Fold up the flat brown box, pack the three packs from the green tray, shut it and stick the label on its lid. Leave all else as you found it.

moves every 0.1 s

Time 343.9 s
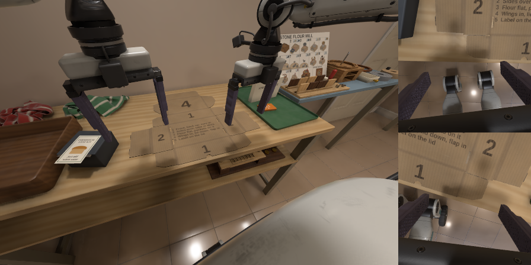C542 R539565341500600500590500543128e599489297 L461555316500600500590500543128e411499260 E473543

hold
R500497500 L500497500
R500490500e500491500 L500490500e500491500
R500482500e500482500 L500482500e500482500
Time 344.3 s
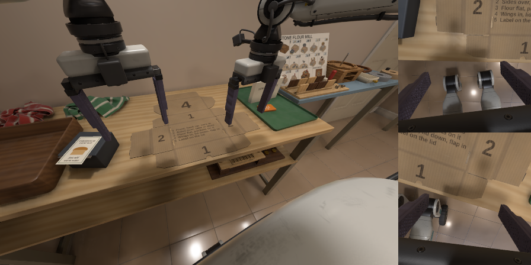C542 R539564341500600500590500543128e599491297 L461554316500600500590500543128e411500260 E473543

R500477500e500478500 L500477500e500478500
R500476500e500478499 L500476500e501478500
R500477500e500479499 L500478500e501479500
R500482500e500481500 L500483500e500481500
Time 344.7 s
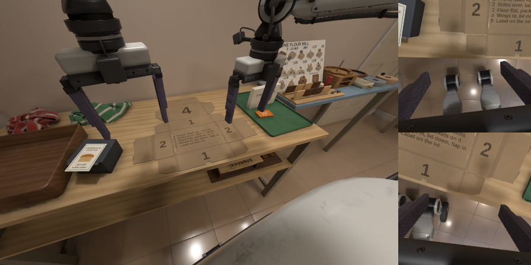C542 R539563341500600500590500543128e599490297 L461553316500600500590500543128e412499260 E473543

R500490500e500485502 L500490500e498486500
hold
R500501500
hold
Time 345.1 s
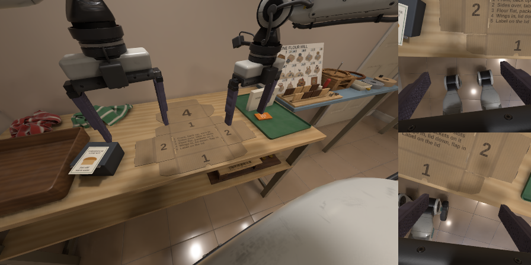C542 R539565341500600500590500543128e599489297 L461555316500600500590500543128e411499260 E473543

hold
hold
hold
L500501502501502501500
L499502505503504502500
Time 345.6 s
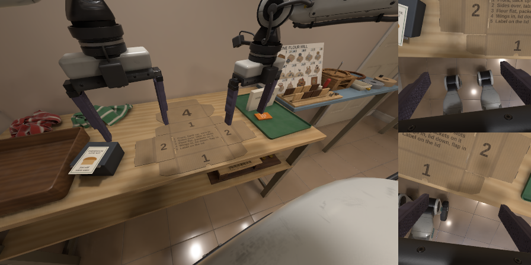C542 R539565341500600500590500543128e599489297 L461555316499600501591500542128e412499261 E473543

L499502508504506503500
L498503511505509504500
L497504514507512506500e504495499
L497504517508514508500e506493499
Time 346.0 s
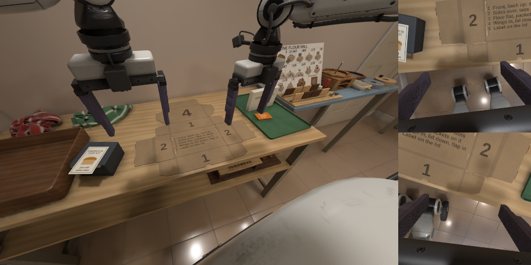C542 R539565341500600500590500543128e599489297 L460556321494599509595503530128e413498261 E473543

L498502520509517509500e506494500
L498501524510521511500e506495500
L498500526511524513500e507494500
L500498528512526516500e508493500
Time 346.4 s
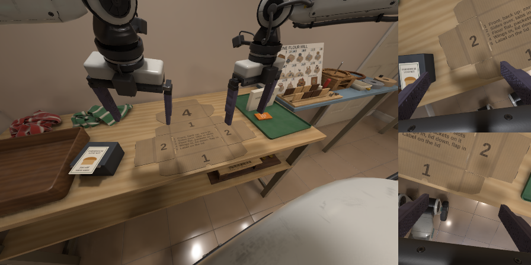C542 R539565341500600500590500543128e599489297 L459557331484595528599517500128e416496261 E473543

L502496530512529518500e509493500
L505494531512532521500e509493499
L508491532511535524500e509493499
L512488531511537527500e510492499
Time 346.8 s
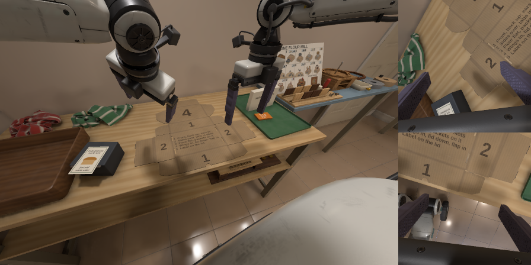C542 R539565341500600500590500543128e599489297 L462554345476581554578549462128e420493261 E473543

L517487530511539529500e509492498
L524485528511541532500e507493498
L530485525511543534500e505493497
L535485520512545536500e502493495
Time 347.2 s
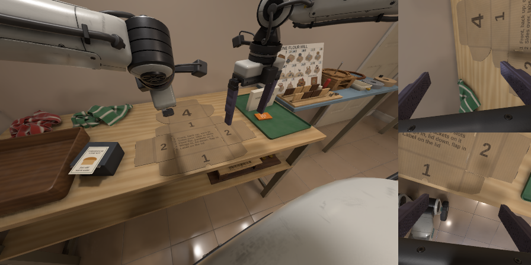C542 R539565341500600500590500543128e599489297 L470549356482561577523579443128e424489260 E473543

L539485514513547537500
L541485506513548535500
L539486497514546530500
L535485489515543523500
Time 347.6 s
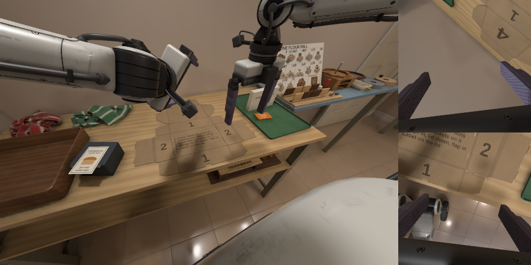C542 R539565341500600500590500543128e599489297 L490542360522540589439577480128e420487257 E473543

L529483482515540519500
L523480475516538517500
L518480470518537517500
L514484465520536518500
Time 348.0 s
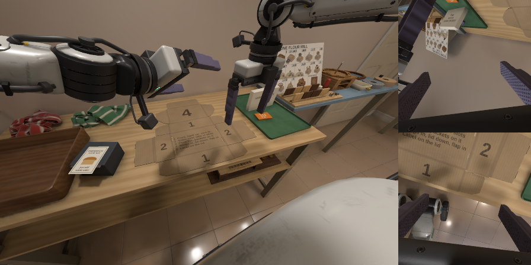C542 R539565341500600500590500543128e599490297 L500534349561531573425553540128e407490251 E473543

L508489461521535520500
L502496458523535522500
L494504458524534524500
L485513460523532526500
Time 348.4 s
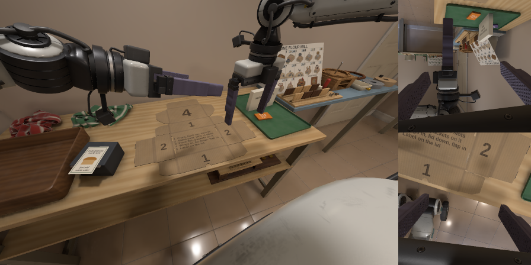C542 R539565341500600500590500543128e599490297 L501532331582534546449508586128e396495245 E473543

L476520463522531527500e484508488
L467525467521529528500e484510489
L458530472519527528500e486509489
L450533476516525528500e488508489
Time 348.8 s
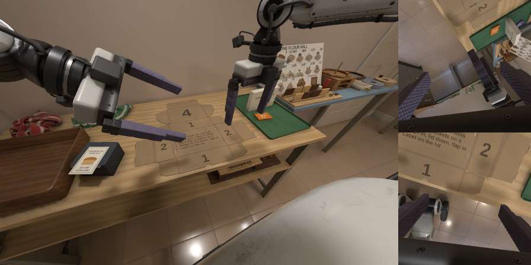C542 R539565341500600500590500543128e599490297 L486544316579557524497465594128e389499240 E473543

L444532479513524528500e489508489
L440530482510521528500e490508490
L437527484507519526500e491507490
L436523486505517525500e492506491
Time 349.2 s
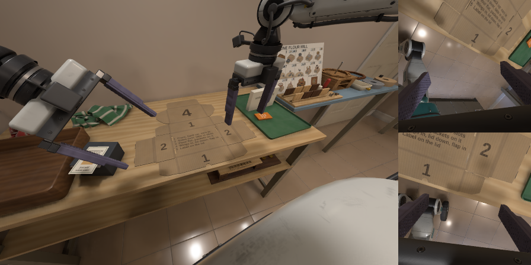C542 R539565341500600500590500543128e599489297 L460557308556582514543457579128e383502235 E473543

L436519487503515524500e493506492
L438515487501512522500e494505492
L442511487499510520500e494505492
L447507488498509518500e495504494
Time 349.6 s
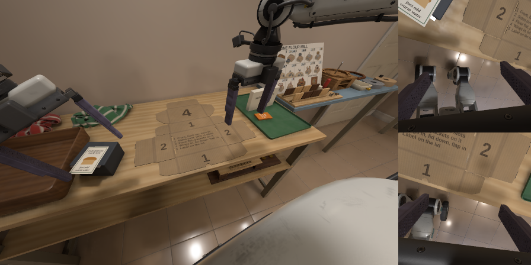C542 R539565341500600500590500543128e599489297 L432564302528596508570474567128e380505230 E473543

L452505488498507516500e496503494
L458503489497505514500e497503494
L465501490497504511500e498502496
L471500491497503509500e498501496
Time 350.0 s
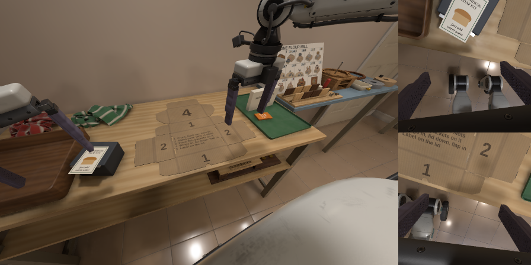C542 R539565341500600500590500543128e599489297 L413566298508600503580492560128e378507228 E473543

L478499492498503507500e498502497
L485499495498502505500e499502499
L492500498499501503500
L497501499
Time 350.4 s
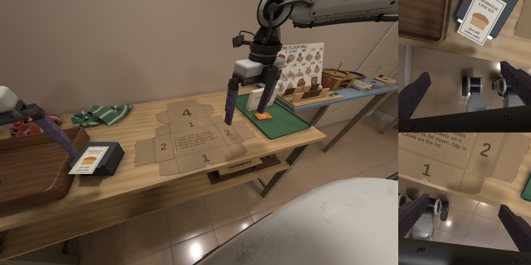C542 R539565341500600500590500543128e599489297 L406566296501600500582499558128e377508227 E473543

hold
L500500500
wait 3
R502500500500502500500
R504499500500503501500
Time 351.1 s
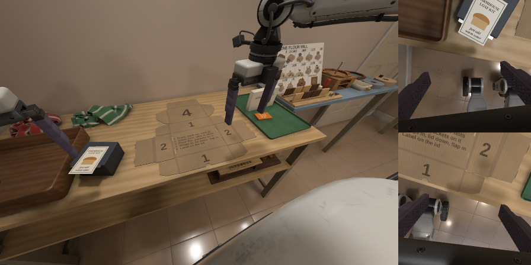C542 R539565341500600500591500542128e599489297 L406566295500600500582500558128e377508226 E473543

R506499499499505501500
R508499498499507502500e506500494
R509498498499509502500e508499491
R510498497499510503500e510502491
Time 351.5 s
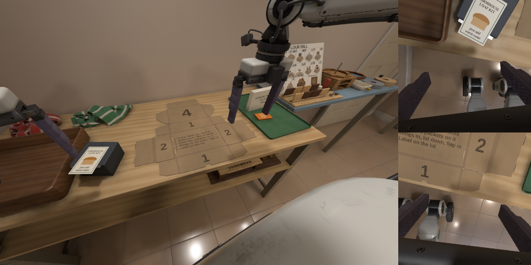C542 R542564341497600499595503532128e602490294 L406566295500600500582500558128e377508226 E473543

R511498496498511503500e512504490
R512498496497513504500e513505489
R512499495497514504500e514506488
R512500493497515505500e515508488
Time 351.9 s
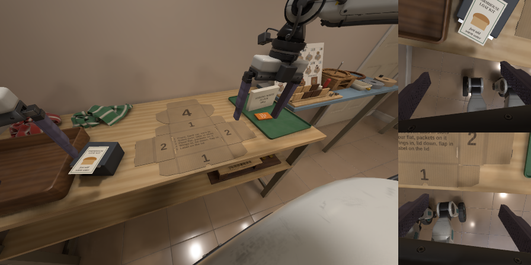C542 R547563339490599497599510514128e608493289 L406566295500600500582500558128e377508226 E473543

R511501492495516506500e516510487
R509502491494516506500e515512488
R507502490493517507500e515513488
R504503488492517508500e516516489
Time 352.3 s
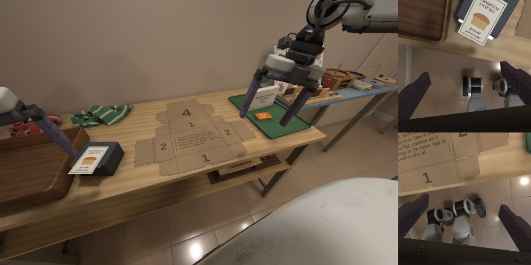C542 R551564335480598493598519491128e615498283 L406566295500600500582500558128e377508226 E473543

R501504487492516508500e515519490
R498504486490516508500e514521492
R495504485489515508500e512522494
R491504485488514509500e511523496
